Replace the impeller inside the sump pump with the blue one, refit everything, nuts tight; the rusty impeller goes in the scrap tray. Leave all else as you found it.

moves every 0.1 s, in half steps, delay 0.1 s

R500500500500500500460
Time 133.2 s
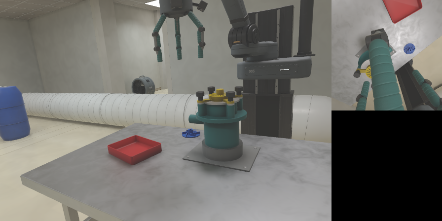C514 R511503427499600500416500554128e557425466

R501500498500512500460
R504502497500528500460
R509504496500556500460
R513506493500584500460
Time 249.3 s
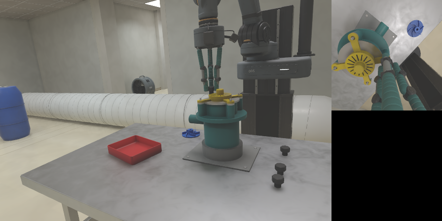C514 R538529439500600500419500558025e575419468

R499500497498384499500
R499500497499382497500
R499500497499382497500
R499500497498380499500
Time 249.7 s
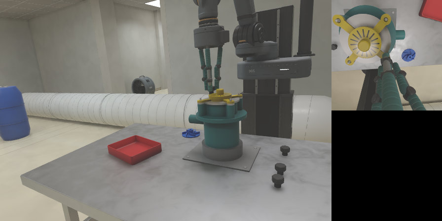C514 R538529439500600500404500473025e572418470

R499500497498382499500
R499500497498386499500
R499500497498398499500e496500504
R501500498498418499500
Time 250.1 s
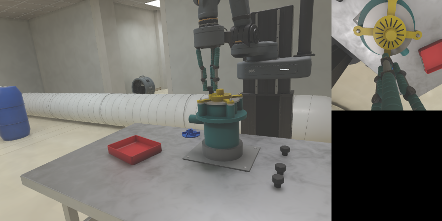C514 R538529439500600500458500409025e570418473

R502500496500452500500
hold
hold
R501500498500508500510
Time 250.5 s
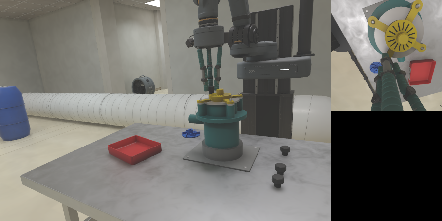C514 R538529439499600500487500401025e569418473

R501500498500522500508
R501500498500560500500
R500500500500598500500
R500500500500616500500
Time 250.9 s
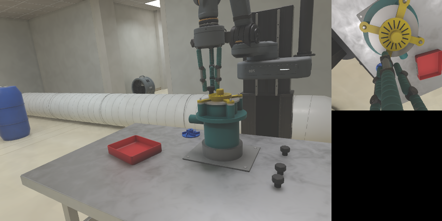C514 R538529439500600500457500410033e570418473

R500500500500618500500
R500500500500618500500
R500500500502618501500
R500500500502618501500
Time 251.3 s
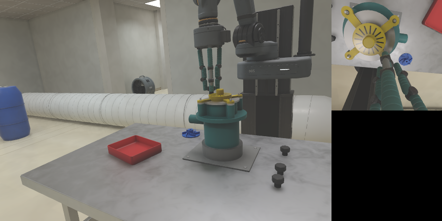C514 R538529439500600500401500489033e573418470

R500500500500618500500
R500500500500618500500
R500500500502618501500
R500500500502618501500
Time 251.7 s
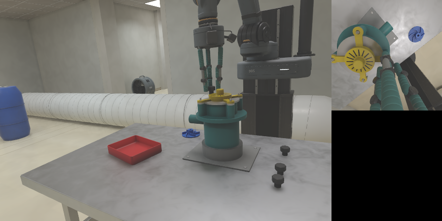C514 R538529439500600500422500563033e574419468

R500500500500618500500
R500500500500618500500
R500500500502618501500
R500500500502618501500
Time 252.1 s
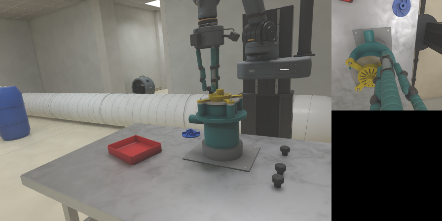C514 R538529439500600500500500600033e576419466

R500500500502618501500
R500500500502618501500
R500500500502618501500
R500500500502618501500
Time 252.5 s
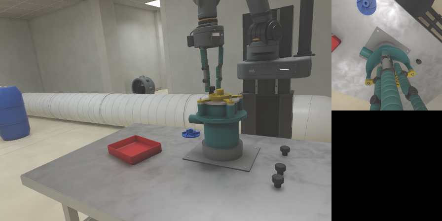C514 R538529439500600500578500562033e578420464

R500500500501618503500
R500500500499618502500
R500500500500616500500
R500500500502602501500
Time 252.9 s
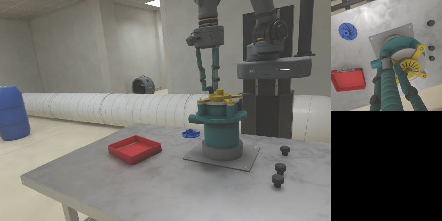C514 R538529439500600499597500478033e580421462

R500500500502582501500
R501500498500548500500
hold
R500500500
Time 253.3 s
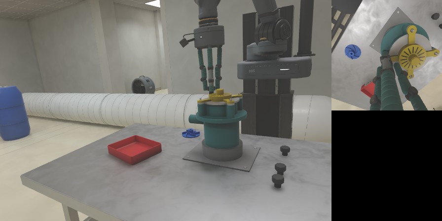C514 R538529439500600500575500433033e581422462

hold
R500500500500498500483
R500500500500494500500
R500500500500480500500
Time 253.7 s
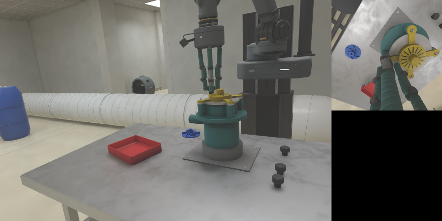C514 R538529439500600500575500434032e581422462

R500500500500442500500
R501500498500402500500
R501500498500384500500
R501500498500382500500
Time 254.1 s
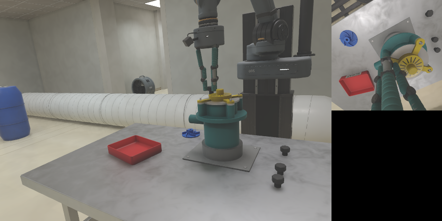C514 R538529439500600500600500493025e580421462

R501498498498382499500
R501498498498380499500
R501498498498382499500
R501498498498382499500
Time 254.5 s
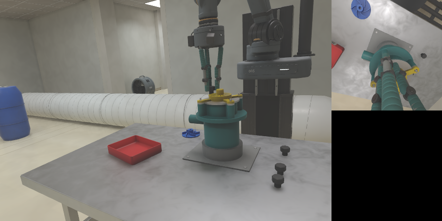C514 R538529439499600500576500566025e579420463

R501498498498382499500
R499498497499382497500
R499498497499382497500
R499498497498382499500
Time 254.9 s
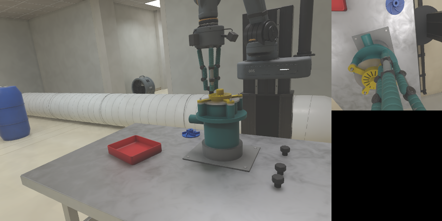C514 R538529440500600500496500600025e577419465

R501498498498382499500
R501498498499382497500
R501498498499382497500
R501498498499382497500
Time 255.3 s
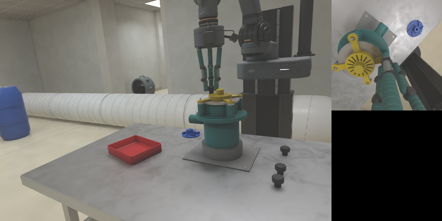C514 R538529440499600500420499560025e575419468

R501498498499380497500
R501498498499382497500
R501498498501382498500
R501498498500380500500
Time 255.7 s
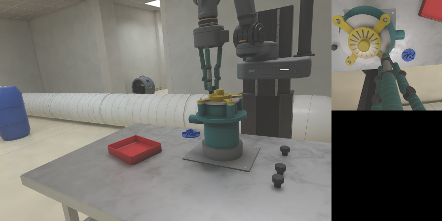C514 R538529439500600500403500474025e573418470

R501498498498382499500
R501498498499384497500
R501498498501398498500
R501498498500420500500
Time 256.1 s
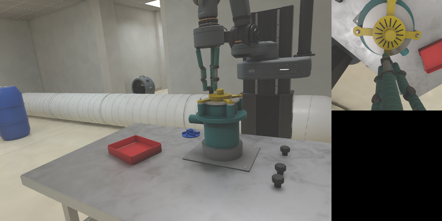C514 R538529439500600500458500409025e570418473

R501498498498456499500
R501498498501484498500
hold
hold
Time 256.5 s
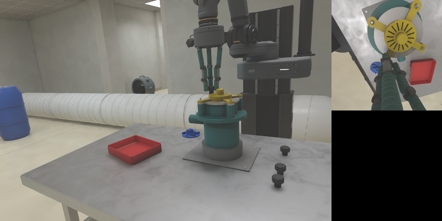C514 R538529439500600500486500401025e569419474

R500498500500508500510
R500498500500522500508
R500498500500560500500
R500500500500598500500e513500487
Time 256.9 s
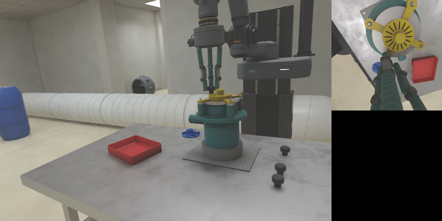C514 R538528439499600500474500404033e569418474

R502502501500616500500
R502502501500618500500
R500500500500620500500
R500500500502618501500
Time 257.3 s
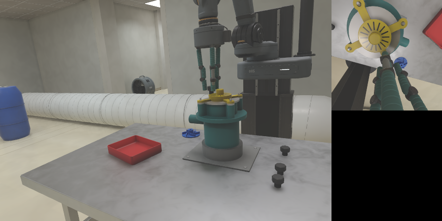C514 R538528439500600500409500458033e572418471

R500500500502618501500
R500500500500618500500
R500500500500616500500
R500500500502618501500
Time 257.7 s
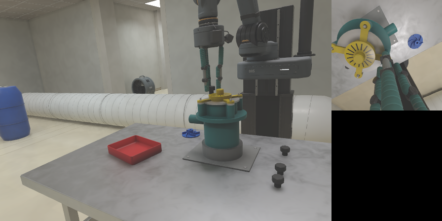C514 R538528439500600500410500545033e574419469

R500500500502618501500
R500500500500620500500
R500500500500618500500
R500500500502618501500
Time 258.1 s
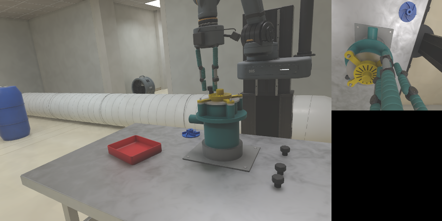C514 R538528439500600500479500598033e576419466

R500500500502618501500
R500498500502618501500
R500500500502618501500
R500500500502618501500
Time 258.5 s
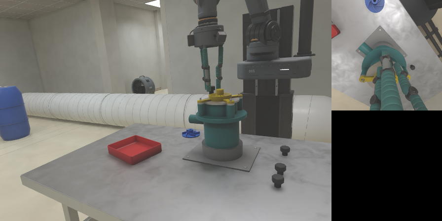C514 R538528439500600500563500577033e578420464

R502500501500618500500
R500500500501618503500
R500500500502618501500
R500500500502614501500
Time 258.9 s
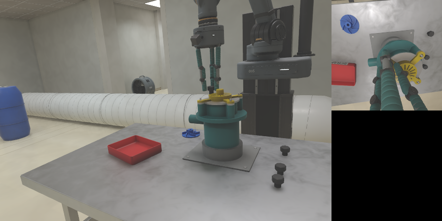C514 R538528439500600500600500499033e580421463

R498500499502600501500
R500500500500576500500
R500500500500544500500
hold
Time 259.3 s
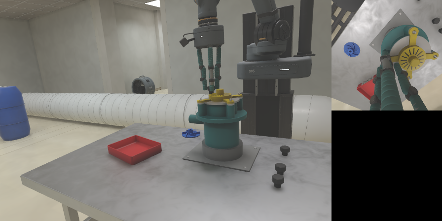C514 R538528439500600500577500437033e581422462

hold
hold
R502500501500492500483
R500500500500478500500
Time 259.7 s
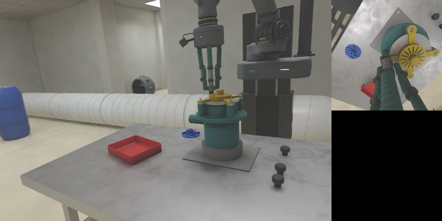C514 R538528439500600500576500435033e581422462

R500500500500442500500
R500500500500404500500
R501500498498384499500
R501500498498380499500
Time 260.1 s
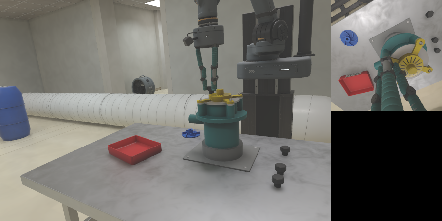C514 R537528439500600500598500483026e580421462

R501500498498382499500
R501500498498382499500
R501500498498380499500
R503500499498380499500
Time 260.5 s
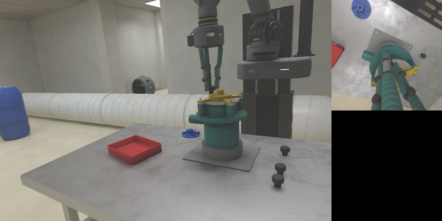C514 R537528439500600500575500566025e579420463

R503498499498382499500
R501498498498382499500
R501498498499382497500
R501498498499382497500
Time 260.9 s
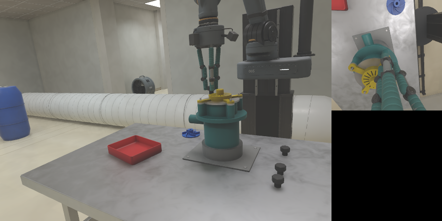C514 R538528439499600500495500600025e577419465

R500498500498382499500
R500498500498382499500
R500498500499382497500
R500498500499382497500
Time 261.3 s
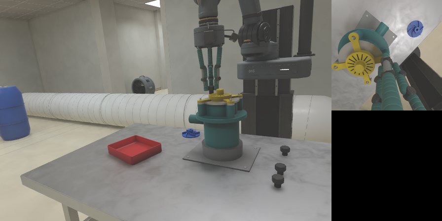C514 R538528439499600500419500558025e575419468

R500498500500382500500
R500498500500380500500
R498498499499380497500
R498498499500380500500
